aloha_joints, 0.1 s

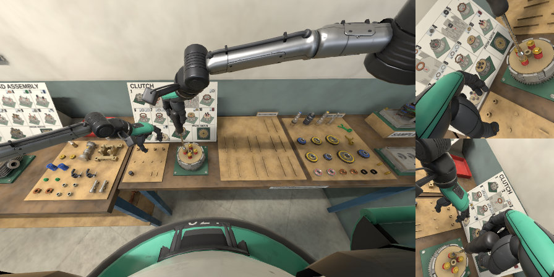R joints 107 23 -106 108 71 -52 55, 428 81 273, 0 -1 -100, 76 65 -1, 28, tips 8 27 123, 22 69 125, 4 70 125, -12 65 122, -28 67 109. L joints 64 70 -86 111 68 -37 10, 446 216 113, -2 0 -100, -80 60 1, 60, tips 15 -9 124, 23 -84 126, 6 -84 125, -10 -41 66, -21 -39 59. Torso joints 411. Base. Head -3 51. Camera 79 -3 595, 62 -3 -78, -5 -100 0
[1.109, 1.218, -1.505, 1.937, 1.183, -0.650, 0.174, 0.63, 0.015, -0.009, 0.124, 0.023, -0.084, 0.126, 0.006, -0.084, 0.125, -0.010, -0.041, 0.066, -0.021, -0.039, 0.059, 1.864, 0.403, -1.848, 1.888, 1.248, -0.905, 0.951, 0.29, 0.008, 0.027, 0.123, 0.022, 0.069, 0.125, 0.004, 0.070, 0.125, -0.012, 0.065, 0.122, -0.028, 0.067, 0.109, 0.411, 0.000, 0.000, 0.000, -0.051, 0.888]

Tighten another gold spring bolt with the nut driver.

[1.109, 1.218, -1.505, 1.937, 1.184, -0.649, 0.173, 0.63, 0.015, -0.009, 0.124, 0.023, -0.084, 0.126, 0.006, -0.084, 0.125, -0.010, -0.040, 0.066, -0.021, -0.039, 0.059, 1.865, 0.401, -1.847, 1.886, 1.249, -0.906, 0.951, 0.40, 0.012, 0.020, 0.124, 0.022, 0.073, 0.125, 0.004, 0.074, 0.125, -0.012, 0.072, 0.122, -0.028, 0.074, 0.109, 0.411, 0.000, 0.000, 0.000, -0.053, 0.886]
